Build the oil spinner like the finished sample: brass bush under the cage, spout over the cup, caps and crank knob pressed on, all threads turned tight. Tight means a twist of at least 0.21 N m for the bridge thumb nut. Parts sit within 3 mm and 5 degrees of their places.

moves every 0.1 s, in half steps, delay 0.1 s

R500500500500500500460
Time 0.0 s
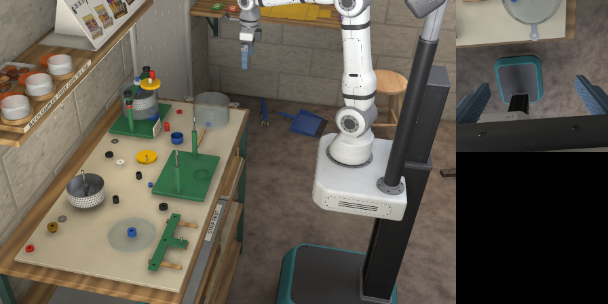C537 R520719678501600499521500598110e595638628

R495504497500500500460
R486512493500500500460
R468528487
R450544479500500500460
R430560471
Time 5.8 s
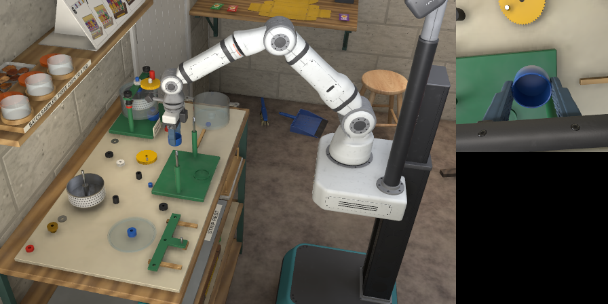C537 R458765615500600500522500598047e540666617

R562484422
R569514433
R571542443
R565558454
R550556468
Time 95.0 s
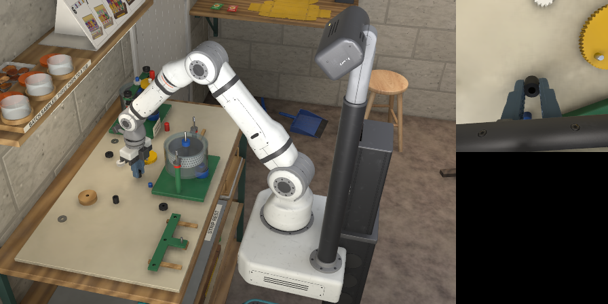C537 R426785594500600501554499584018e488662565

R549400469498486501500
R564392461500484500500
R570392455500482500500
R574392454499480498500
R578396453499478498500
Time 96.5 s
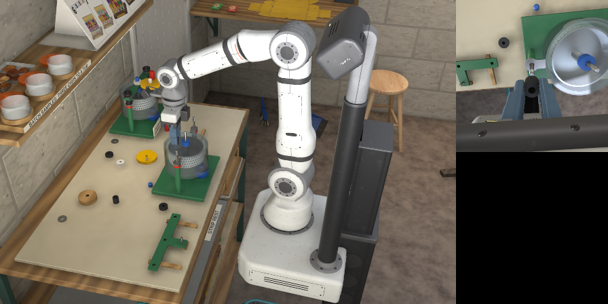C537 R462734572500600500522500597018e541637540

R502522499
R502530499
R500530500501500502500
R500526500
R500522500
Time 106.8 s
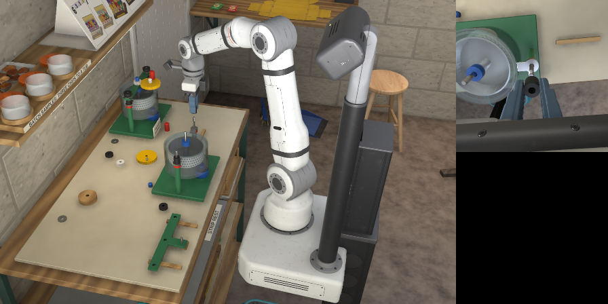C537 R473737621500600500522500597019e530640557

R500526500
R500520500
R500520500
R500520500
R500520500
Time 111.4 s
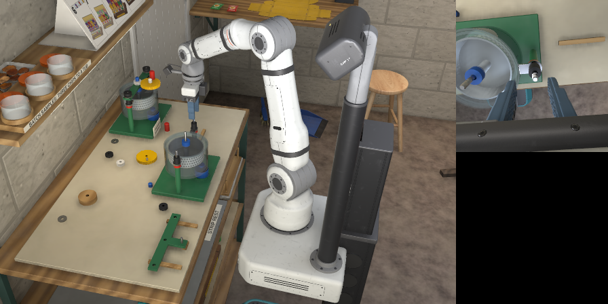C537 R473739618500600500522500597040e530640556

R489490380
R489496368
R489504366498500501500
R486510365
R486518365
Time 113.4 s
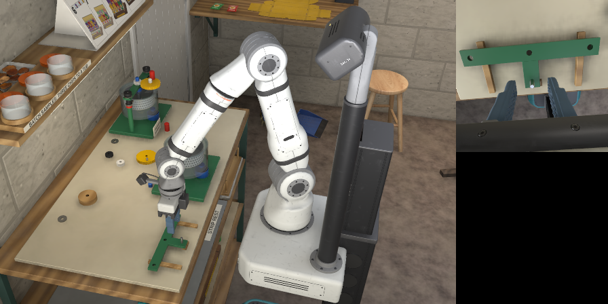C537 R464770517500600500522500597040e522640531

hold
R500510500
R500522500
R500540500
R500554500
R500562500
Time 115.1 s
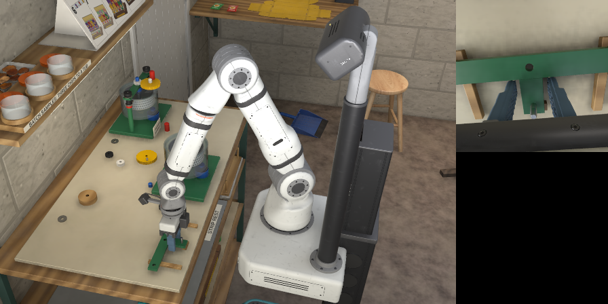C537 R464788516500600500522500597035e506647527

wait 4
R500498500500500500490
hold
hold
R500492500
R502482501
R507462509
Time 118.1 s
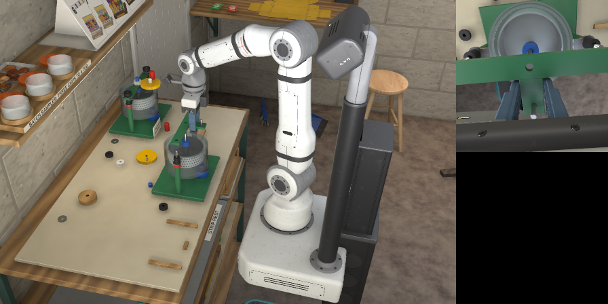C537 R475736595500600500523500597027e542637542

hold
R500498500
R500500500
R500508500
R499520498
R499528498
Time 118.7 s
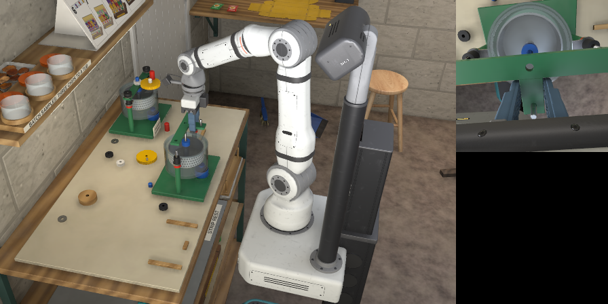C537 R475737595500600500523500597027e541637543

R498532499500498500500
R500528500
R500520500
R501514502
R500512500
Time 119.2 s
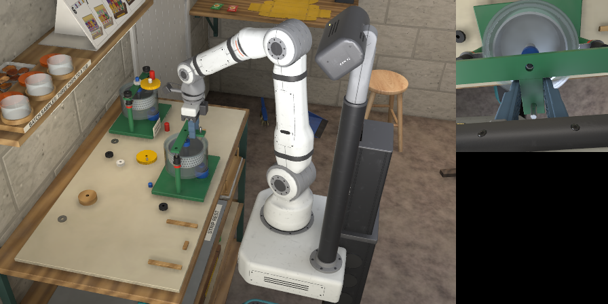C537 R475744595500600500522500597027e538637545

R500508500
R500502500
hold
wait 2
R500508500
R500516500
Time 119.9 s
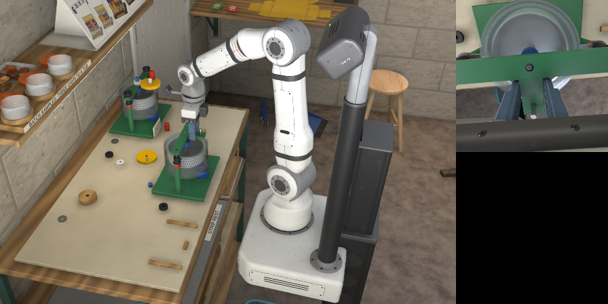C537 R475745595500600500522500597027e537638545

R500520500
R500516500
R500508500
hold
hold
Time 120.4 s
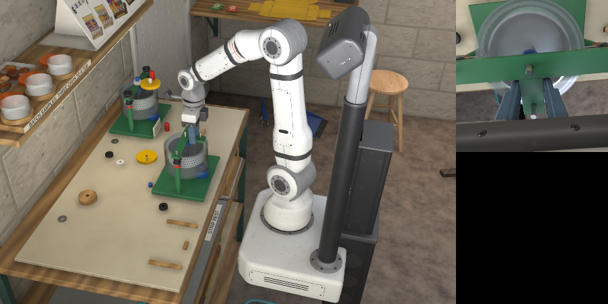C537 R475749595500600500522500597027e535638547

R500500500
R500502500
R500504500
R500504500
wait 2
R500500500
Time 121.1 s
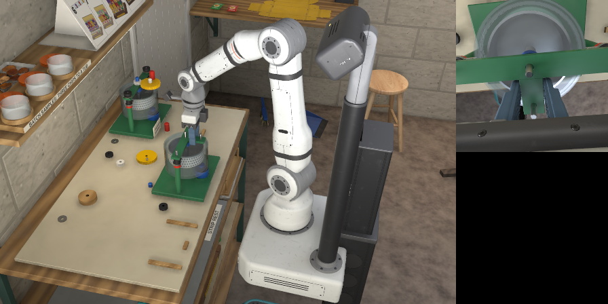C537 R475750595500600500522500597027e535638547

hold
hold
R500500500500500500514
hold
hold
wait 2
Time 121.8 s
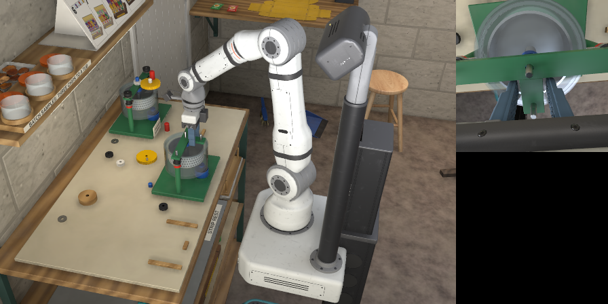C537 R475750595500600499522501597040e535638547

hold
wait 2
R500496500
R500486500
R498472501
R489456505
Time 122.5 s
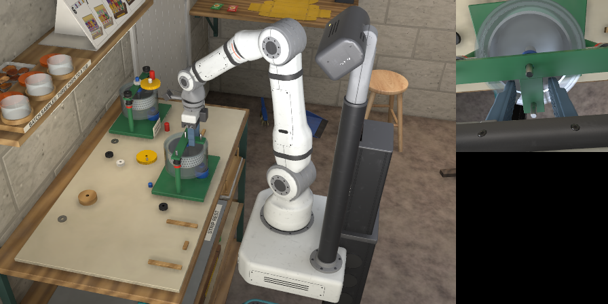C537 R475749595500600500522500597041e535638547

R472448512502498499500
R447462519502496499500
R424486524500494500500
R401516524500492500500
R389538519500492500500
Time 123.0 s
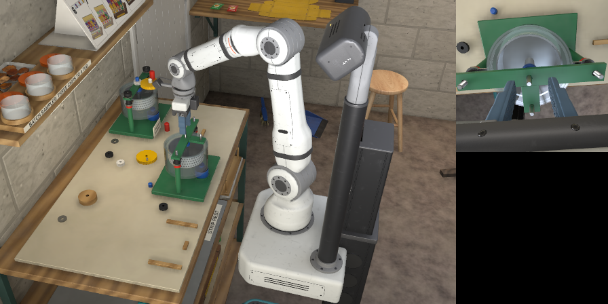C537 R465740598500600500520500598041e532639549

R382550515500492500500
R379552514501492502500
R378554516501492502500
R378554518501492502500
R380554524501492502500
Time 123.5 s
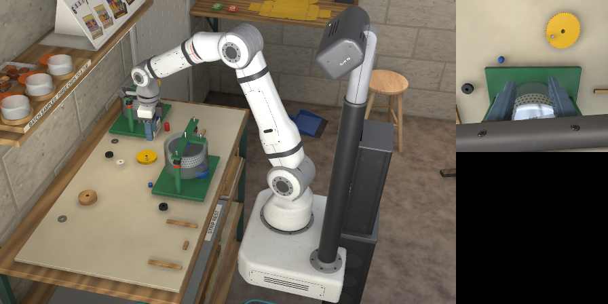C537 R436751602501600500513500599041e507649561

R382554532501492502500
R390556544501492502500
R396556559501490502500
R414556579501490502500
R432552596501492502500
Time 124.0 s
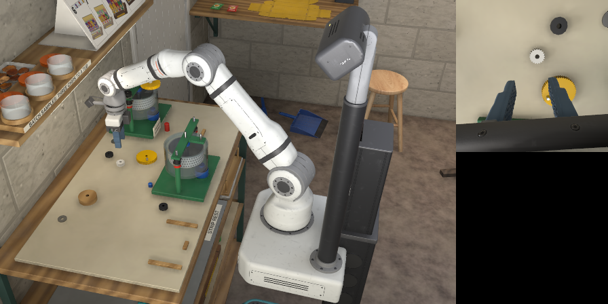C537 R407765611500600500506500600041e483669571

R453548611501494502500
R469544619501494502500
R484536613500494500500
R495528599
R499518571501496502500
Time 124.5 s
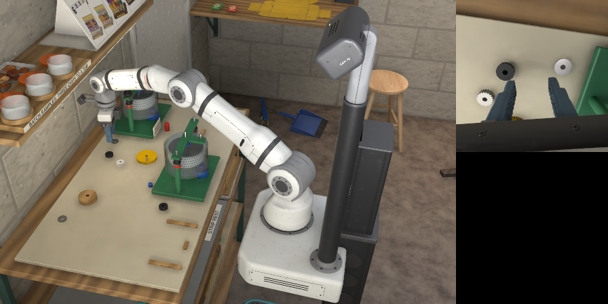C537 R395777638500600500499500600041e471697588

R502510545
R502502520
R502502508502500499500
hold
hold
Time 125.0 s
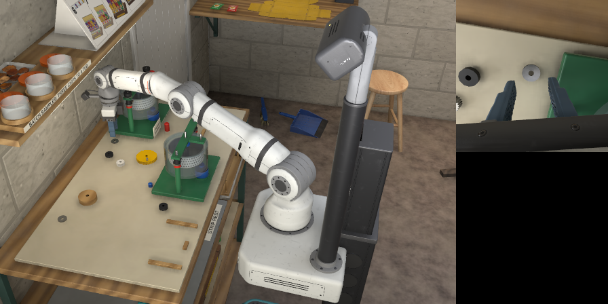C537 R396780648500600500497500600041e470709594

hold
hold
R500508500
R498518499
R498534499
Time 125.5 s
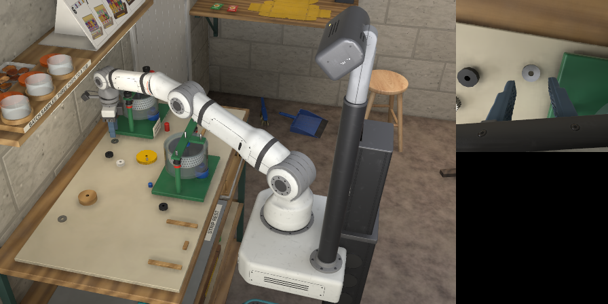C537 R396781648500600500498500600041e470709594

R498544499
R500540500
R500528500
R500512500
R502508499
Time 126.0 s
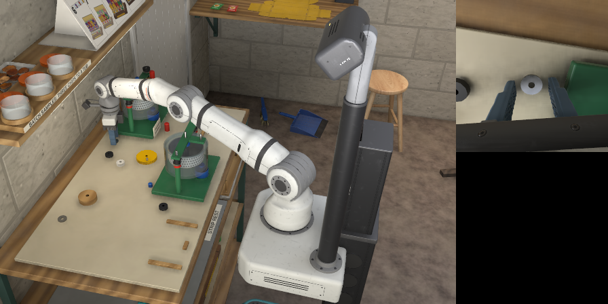C537 R395789648500600500498500600041e469713594

hold
hold
hold
R500500500500500500482
hold
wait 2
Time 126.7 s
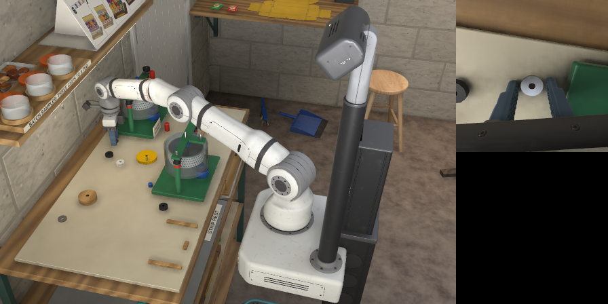C537 R395790648500600500498500600032e469713594

hold
hold
R500500500500500500493
hold
hold
R500500500500500500504
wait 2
R500492500
R500480500
R501456498
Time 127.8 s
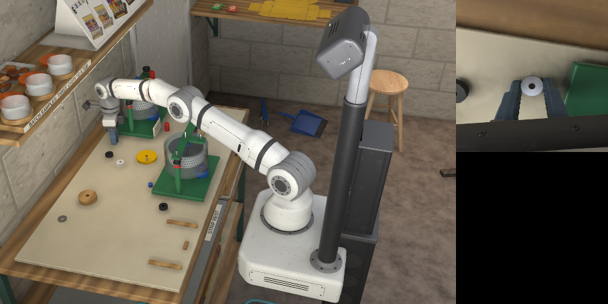C537 R395790648500600500498500600028e469713594

R502428493
R504406484
R506400476
R507418460
R515450442
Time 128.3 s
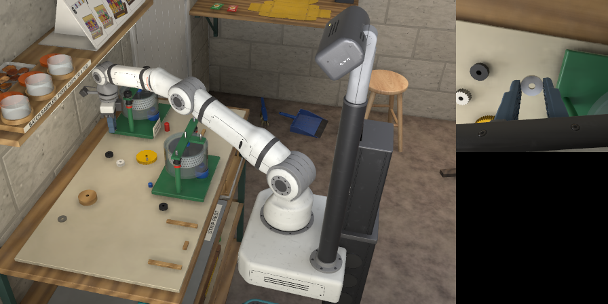C537 R396772645500600500497500600028e471703592

R524478416
R539488395
R557482392
R575466406
R593454432498502501500
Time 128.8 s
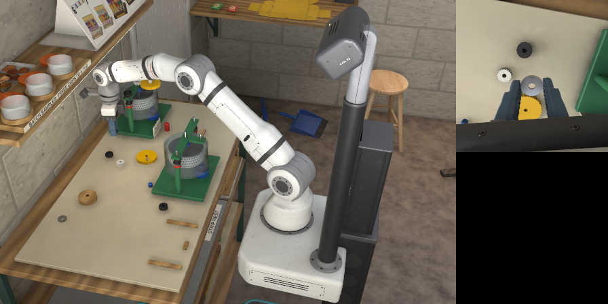C537 R403764624500600501498499600028e479677578

R609446459498508501500
R620446484498512499500
R624446504499514498500
R623448517499514498500
R623450523499516498500
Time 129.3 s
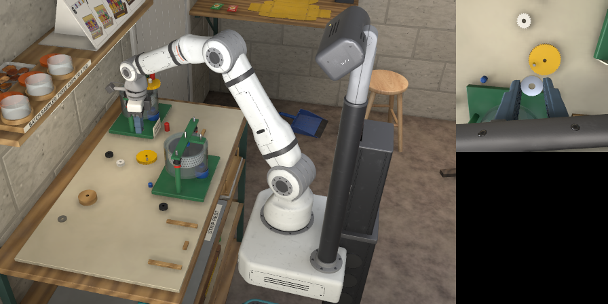C537 R430752615499600500504500600028e501654568

R626450525499516498500
R625450523499514498500
R619452518499514498500
R605456512499514498500
R583466507499510498500
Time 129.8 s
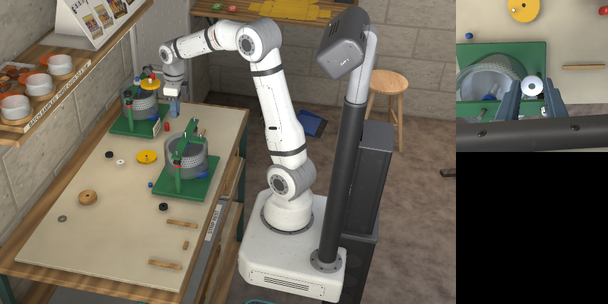C537 R460739620499600500517500599028e523643561

R555476505499506498500
R532488501499504498500
hold
hold
hold
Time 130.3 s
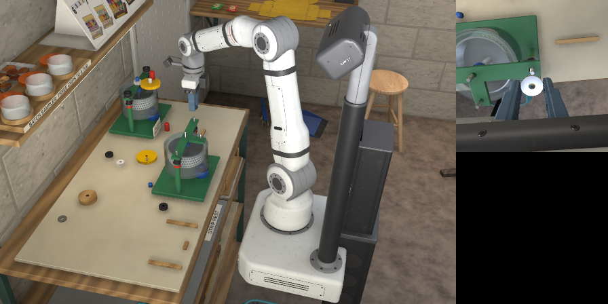C537 R473734620500600500522500597028e531640556

R501508502
R501518502
R499532502
R498540501
R498536501
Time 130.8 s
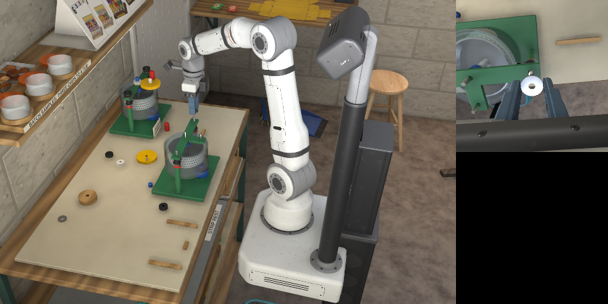C537 R473738621500600500522500597028e530640557

R500526500
R500518500
R500514500
hold
R500502500
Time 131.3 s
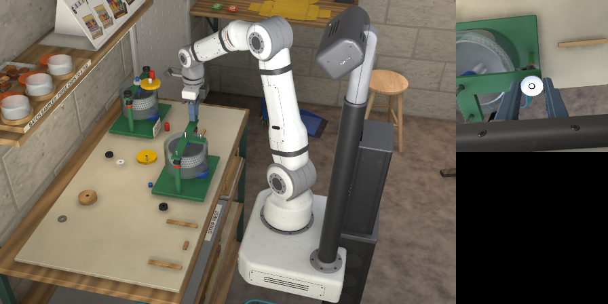C537 R473744621500600500522500597028e528641559

hold
hold
R500504500
R500508500
R500512500
R500512500
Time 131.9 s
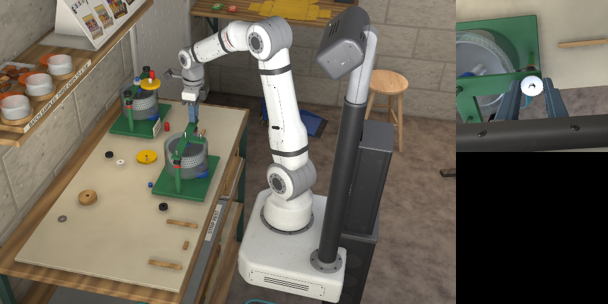C537 R473745621500600500522500597028e528641560

R500510500
R500506500
hold
hold
R500500500
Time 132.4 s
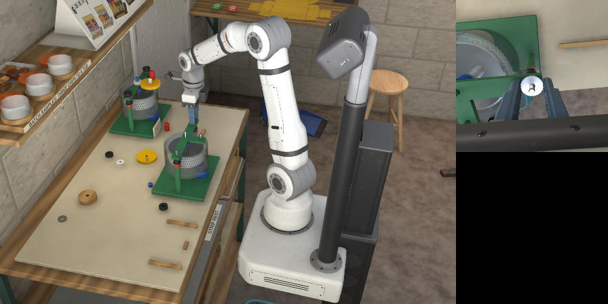C537 R473747621500600500522500597028e527642561

hold
hold
R500500500500500500513
hold
hold
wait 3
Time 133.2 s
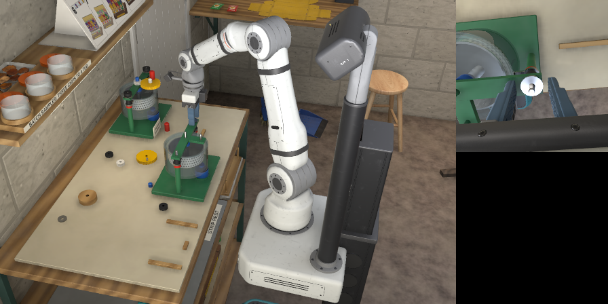C537 R473747621500600500522500597041e527642561

hold
R500498500
R500492500
R500480500
R494468493
R481460483
R460472470
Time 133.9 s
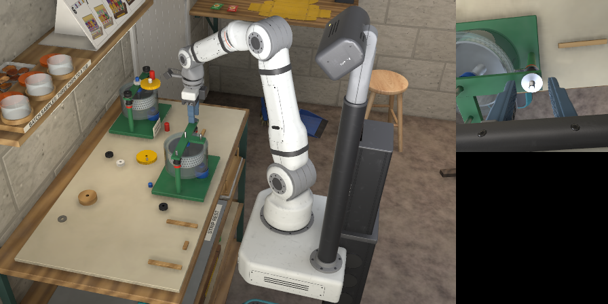C537 R473744621500600500522500597041e528641559

R441496454
R423522441
R409534430
R404540425
R401542424
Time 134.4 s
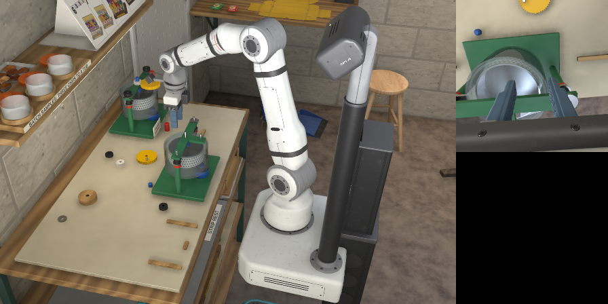C537 R457744608500600500522499597041e522642557

R401542422
R399542423
R399542423
R400542425
R401542422
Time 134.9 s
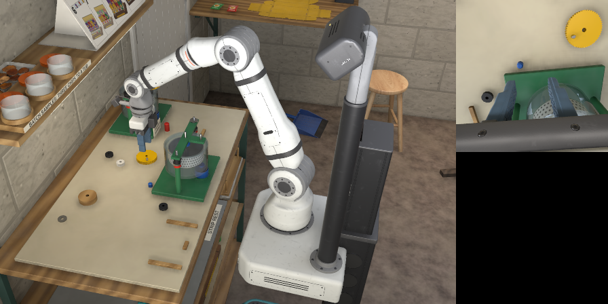C537 R432755589501600501522499597041e505648556

R401542422
R401542422
R400542425
R400542425
R401542424499500502500
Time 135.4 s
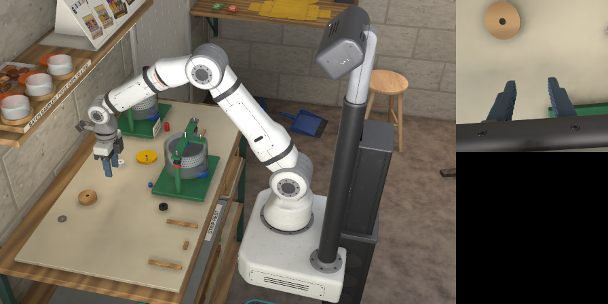C537 R407765569501600501523499597041e486660551

R401540422
R401540422
R407540429
R418536438
R436526452
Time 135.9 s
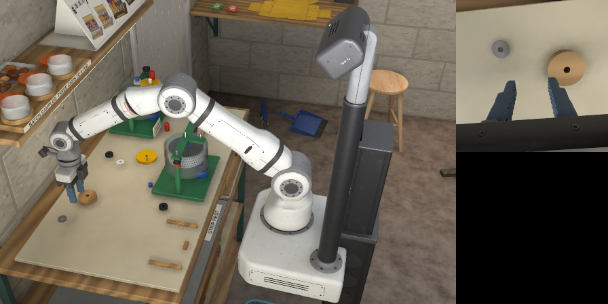C537 R383776550500600501523499597041e467678543

R457516466
R478510481
R492504494
hold
hold
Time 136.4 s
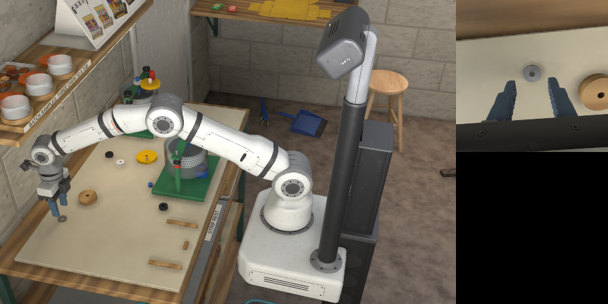C537 R373780542500600500523500597041e460689540

hold
R500498500
R500500500
R500508500
R500518500
R501532502
R501542502
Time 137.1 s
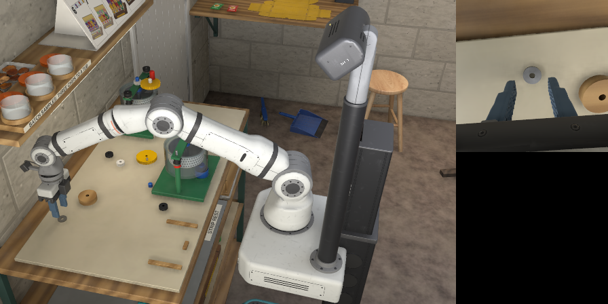C537 R373782542500600500523500597041e460689540

R502540499
R500528500
R500514500
R500508500
hold
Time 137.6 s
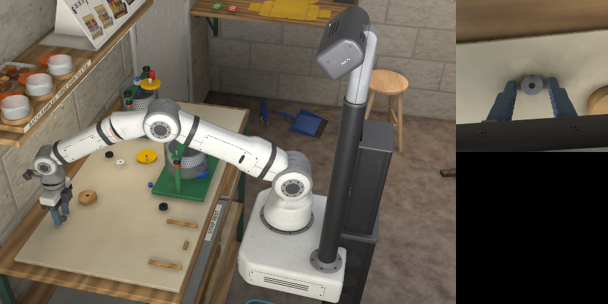C537 R373790543500600500523500597041e458693540

hold
R502502499499500498482
hold
R500502500500500500500
hold
hold
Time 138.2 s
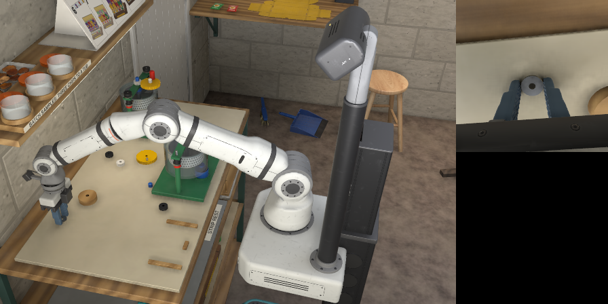C537 R373790542500600500523500597029e458693540

hold
R500502500500500500493
hold
R500500500500500500504
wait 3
R502492499
R502480501
R516460506
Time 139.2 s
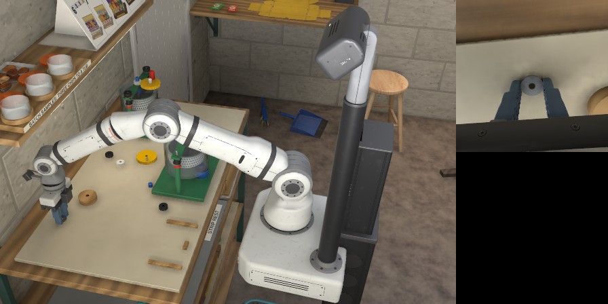C537 R373790542500600500523500597028e458693540

R537440512
R566428521
R594428529
R612434537
R619434539
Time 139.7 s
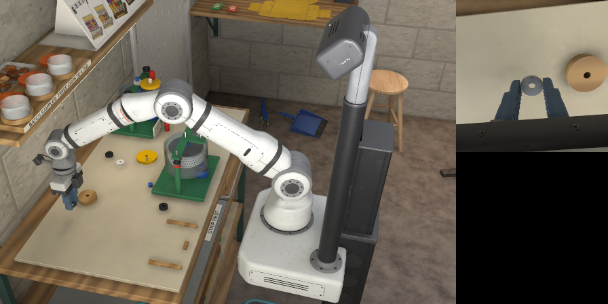C537 R385776546499600500523500597028e469676542

R619436539
R619436539
R617436539
R617434539
R617434539
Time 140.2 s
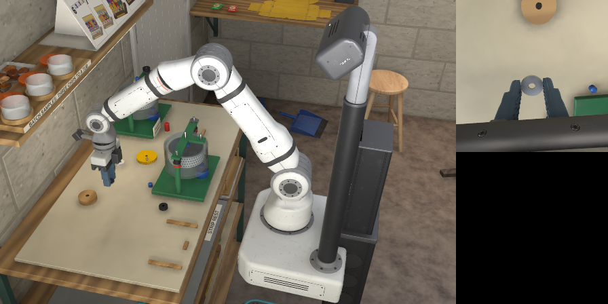C537 R414760556499600500523500597028e494653545

R619436539
R619436539
R619436539
R612438537
R601444534
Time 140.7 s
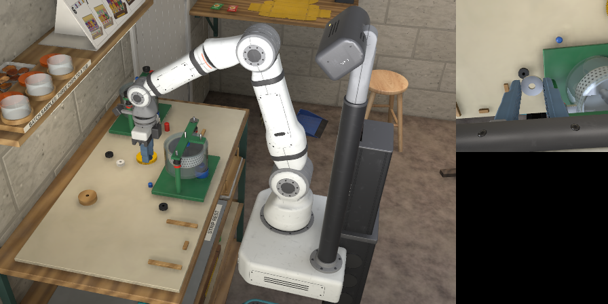C537 R444744566499600500523501597028e523640544

R579456528
R554470520
R528482511
R510492506
R502498501
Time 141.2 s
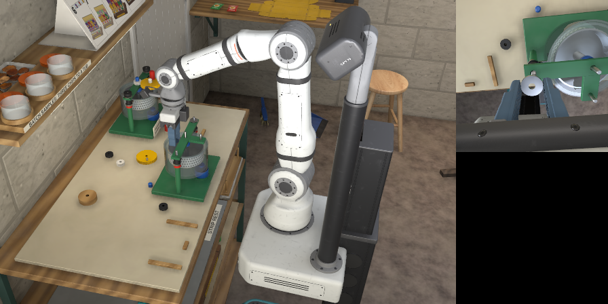C537 R462734572500600500523501597028e541637540

hold
hold
R500508500
R500518500
R500534500
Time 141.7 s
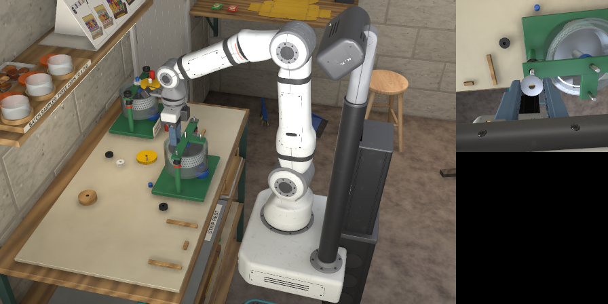C537 R462735572500600500523500597028e541637540

R502542499
R502536501
R501526502
R500518500
R500514500
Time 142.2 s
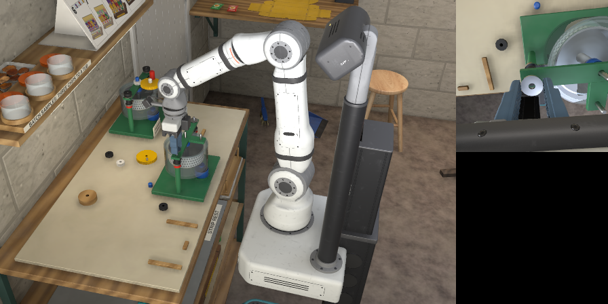C537 R462743572500600500523500597028e537637541

hold
hold
hold
R500504500502500499500
R500510500
R499514498
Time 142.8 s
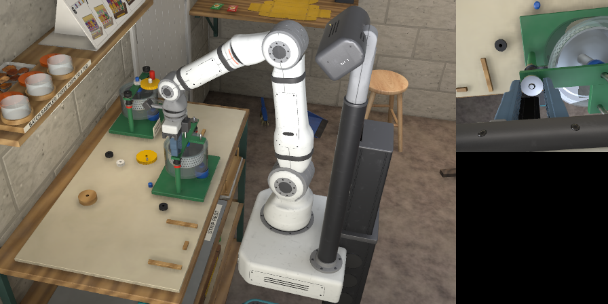C537 R462744572500600500523500597028e536637542

R500512500
R500508500
R500506500
hold
hold
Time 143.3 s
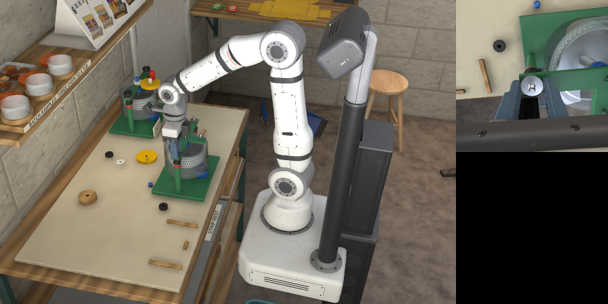C537 R462747572500600500523499597028e535638542

R500500500501500502514
hold
R500500500500500500500
hold
hold
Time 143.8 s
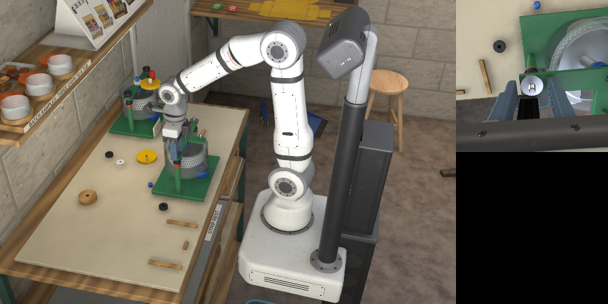C537 R462747572500600501523499597042e535638542

hold
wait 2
R500496500
R500486500
R498474499500498500500
R489462484500486500500
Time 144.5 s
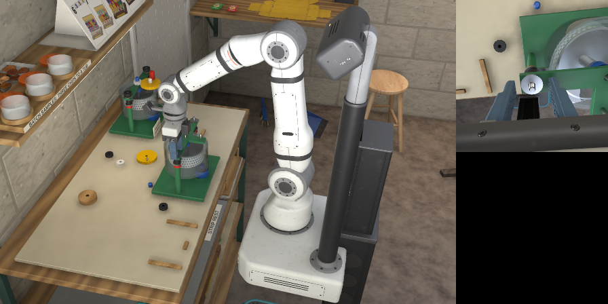C537 R462746572500600501523499597042e535638542

R481460470500470500500
R473482458500458500500
R468514453500454500500
R468554455499456498500
R470582461500462500500
